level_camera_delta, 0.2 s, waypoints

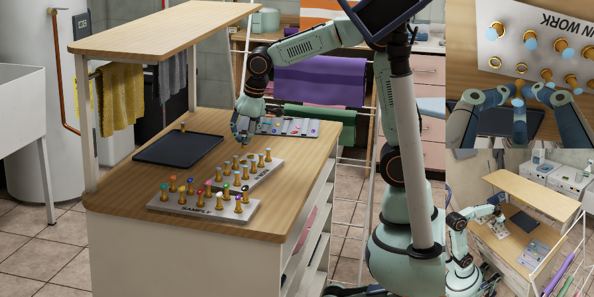R 66 658 1792, -17 98 10, -71 -5 -70, 8, tips 0 -13 146, 9 5 146, -9 6 145. Base. Camera 1600, 0 36 93, 100 0 0

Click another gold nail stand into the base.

R499518500502499500492t500517491i482485486m516490490 B500500500
